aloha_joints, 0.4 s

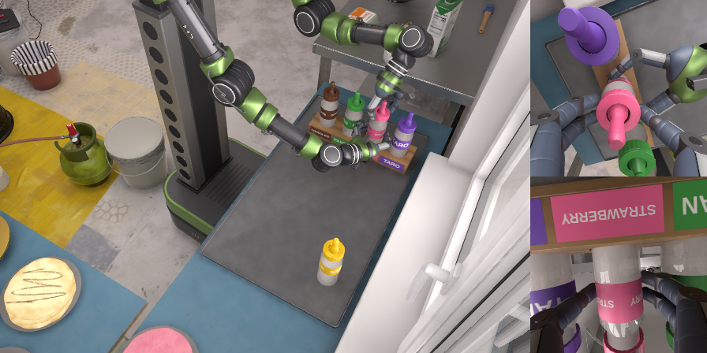R joints -12 23 42 104 -43 146, 601 100 99, -8 98 -20, -100 -8 1, 48, tips 0 -32 144, 12 33 146, -12 33 146. L joints -5 27 80 42 -111 91, 600 105 176, 0 0 -100, -32 -95 0, 47, tips 0 33 145, 12 -31 146, -12 -30 146. Torso joints 694. Base. Camera 892 -894 1137, -36 49 -79, 81 59 -1
[-0.089, 0.463, 1.405, 0.737, -1.943, 1.582, 0.37, 0.000, 0.033, 0.145, 0.012, -0.031, 0.146, -0.012, -0.030, 0.146, -0.206, 0.399, 0.740, 1.812, -0.752, 2.544, 0.38, 0.000, -0.032, 0.144, 0.012, 0.033, 0.146, -0.012, 0.033, 0.146, 0.694, 0.000, 0.000, 0.000]

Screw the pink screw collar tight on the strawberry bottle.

[-0.107, 0.324, 1.618, 0.576, -1.526, 2.226, 0.43, 0.000, 0.036, 0.145, 0.012, -0.035, 0.146, -0.012, -0.034, 0.146, -0.205, 0.399, 0.737, 1.815, -0.755, 2.536, 0.26, 0.000, -0.010, 0.138, 0.012, 0.014, 0.142, -0.012, 0.013, 0.141, 0.693, 0.000, 0.000, 0.000]
